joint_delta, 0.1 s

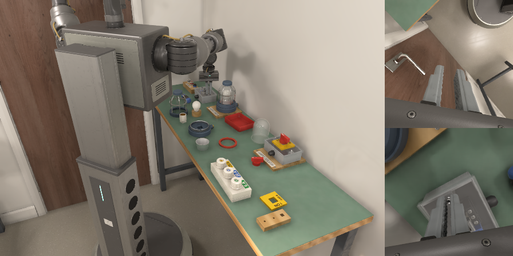R joints 86 -1 -111 42 -73 12 -73, 644 -106 915, 0 -1 -100, -49 87 -1, 7. L joints 155 37 -128 114 -78 47 -118, 420 310 1300, 0 0 -100, -100 5 0, 17. Torso joints 808. Base. Camera -800 -748 1585, 77 40 -50, 45 -89 -2

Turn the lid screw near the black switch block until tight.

R495502510499499489800493 L499500500499500499500500
